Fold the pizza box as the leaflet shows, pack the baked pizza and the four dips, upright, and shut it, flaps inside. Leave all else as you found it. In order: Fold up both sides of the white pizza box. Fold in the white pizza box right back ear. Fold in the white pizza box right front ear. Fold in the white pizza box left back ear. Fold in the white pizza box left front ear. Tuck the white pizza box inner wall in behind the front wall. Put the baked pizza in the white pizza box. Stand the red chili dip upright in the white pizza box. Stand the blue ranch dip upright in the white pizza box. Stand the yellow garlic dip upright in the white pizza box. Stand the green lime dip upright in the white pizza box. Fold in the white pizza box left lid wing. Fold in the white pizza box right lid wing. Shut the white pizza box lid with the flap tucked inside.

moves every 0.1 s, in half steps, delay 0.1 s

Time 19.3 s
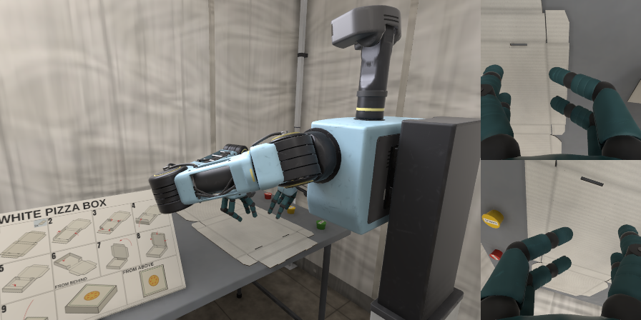C513 R546608512491594531438519424050t519505624i519571629m481571629r481505622e622547522 L497602469500600500421500438050t519495624i519429629m481429629r481495621e462553401

R539472512455534488500
R530468521463532496500
R522470522472526501500
R516476515480520502500
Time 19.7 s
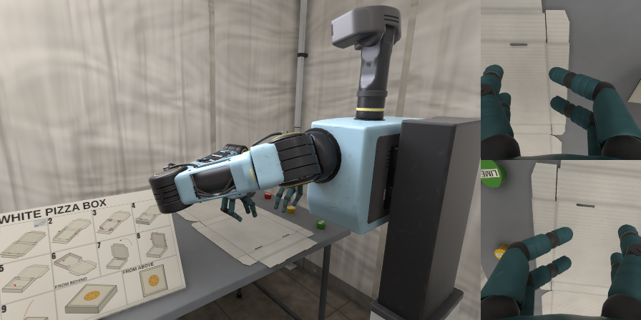C513 R553605513501600507426505433050t519505624i519571629m481571629r481505622e627547521 L497602469500600500421500438050t519495624i519429629m481429629r481495621e462553401

R509484509488512501500
hold
hold
hold
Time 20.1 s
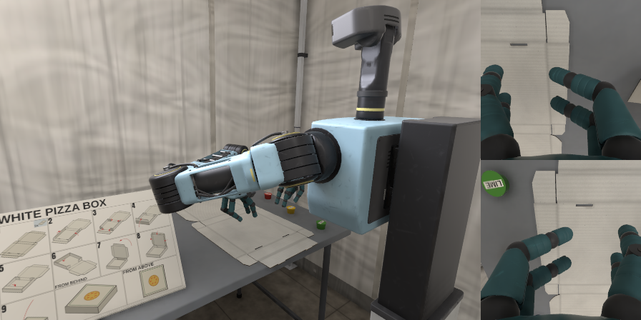C513 R554602514500600500421500438050t519505624i519571629m481571629r481505622e630546521 L497602469500600500421500438050t519495624i519429629m481429629r481495621e462553401

hold
hold
hold
R502500500
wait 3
R502510498 L502510498
R502520498 L502520498
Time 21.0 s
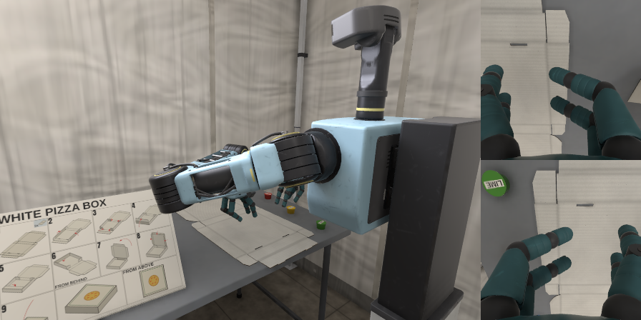C513 R554602515500600500421500438050t519505624i519571629m481571629r481505622e630546521 L497602469500600500421500438050t519495624i519429629m481429629r481495621e462553401

R502528498 L502530498
R502532500 L502532498
R502532500 L502532498
R502532498 L502532498500500500500
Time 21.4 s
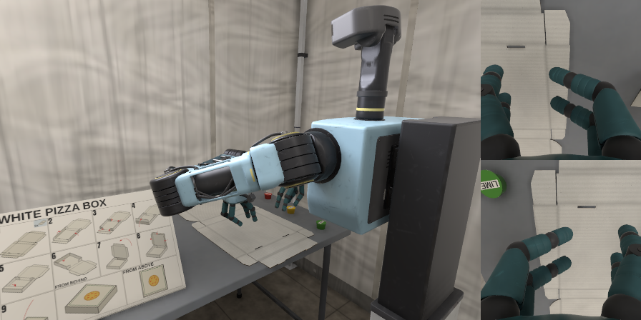C513 R555607515500600500421500438050t519505624i519571629m481571629r481505622e630548521 L497607469500600500421500438050t519495624i519429629m481429629r481495621e463554401

R502532498 L502534498
R502530498 L502532498
R502522498 L502522498
hold
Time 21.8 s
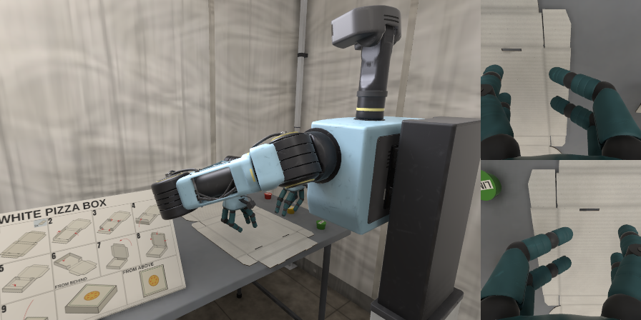C513 R555612515500600500421500438050t519505624i519571629m481571629r481505622e630550520 L497613469500600500421500438050t519495624i519429629m481429629r481495621e463556401

hold
L500500498
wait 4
L502498500
L502498502
hold
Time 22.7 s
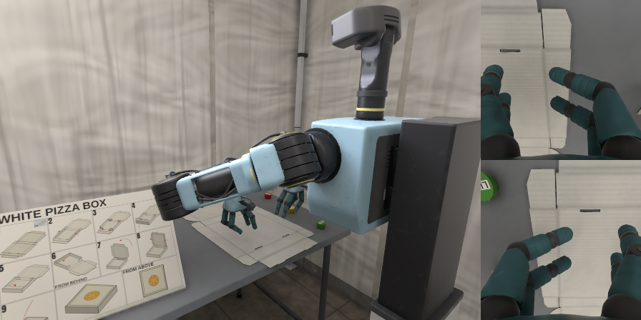C513 R555613515500600500421500438050t519505624i519571629m481571629r481505622e630551520 L497613469500600500421500438050t519495624i519429629m481429629r481495621e464557400

hold
hold
R487524527 L488524525
R473548557 L475548555
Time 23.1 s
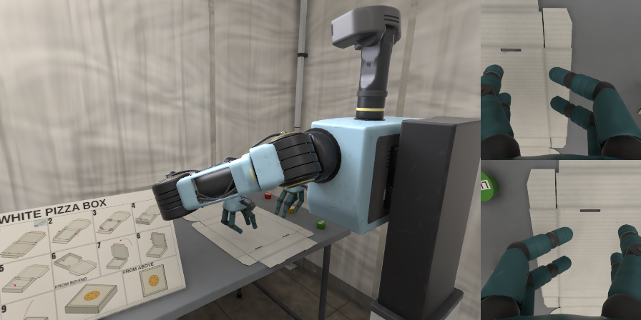C513 R555613515500600500421500438050t519505624i519571629m481571629r481505622e630551520 L497613470500600500421500438050t519495624i519429629m481429629r481495621e464557401

R464566580500502500500 L463568578
R460572586 L460572584
R465570576 L465568574
R474564559 L471562557
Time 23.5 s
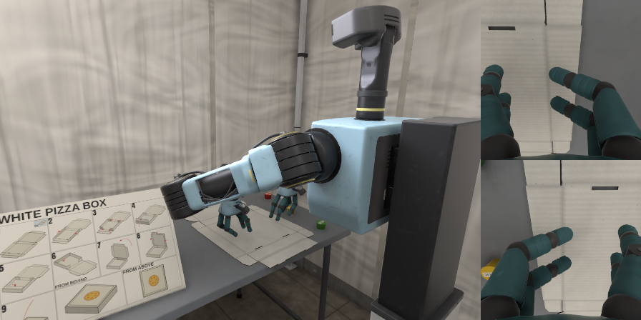C513 R549622525501600499421500439050t519505624i519571629m481571629r481505622e624554520 L492623480501600499421500438050t519495624i519429629m481429629r481495621e468560409

R483556536 L483556534
R494548517 L492548517
R499532506 L498534504
R500516500
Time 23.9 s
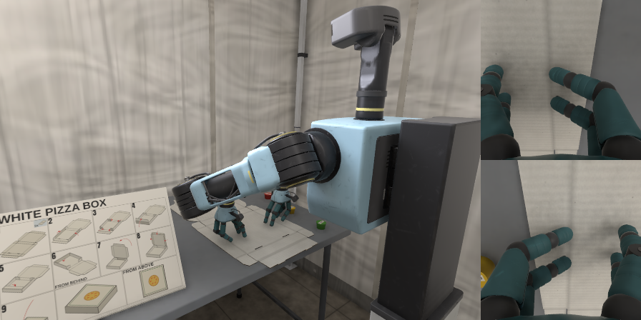C513 R546632533501600499421500439050t519505624i519571629m481571629r481505622e618558518 L488632488501600499421500438050t519495624i519429629m481429629r481495621e472563415

R502506500500500502500 L500506498
hold
Li500502501m500502501
Ri500499500m500499500
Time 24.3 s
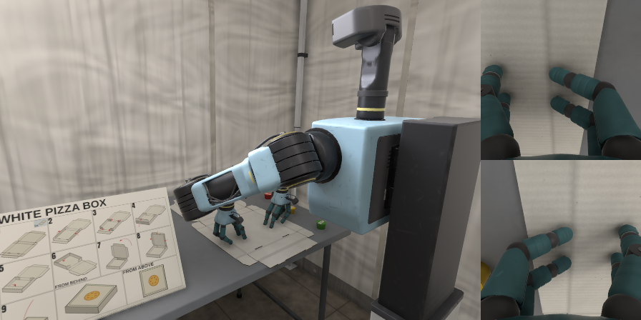C513 R546634533499600499421499439050t519505624i519571629m481571629r481505622e618558518 L488634488501600501421501438051t519495624i519428629m481428629r481495621e473564415

R505502491 L505504491i500503502m500503502
R514502477i500498501m500498501 L512504479m500504502
R524502459i500497501 L523504464496502502500
R535502444502502498500 L533504447
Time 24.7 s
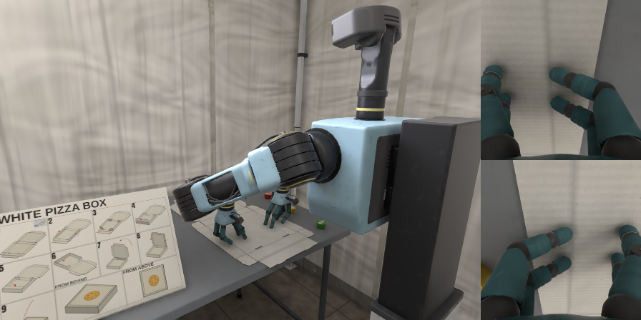C513 R546634533499600499421499439050t519505624i519571629m481571629r481505622e619559518 L489634488501600501421501438051t519495624i519429629m481429629r481495621e472564414

R545502431 L542504434496504502500e484500463
R552502420500502498500 L547504423
R557502410500502498500e552496497 L552504414
R561502404500502498500 L557504408496504500500
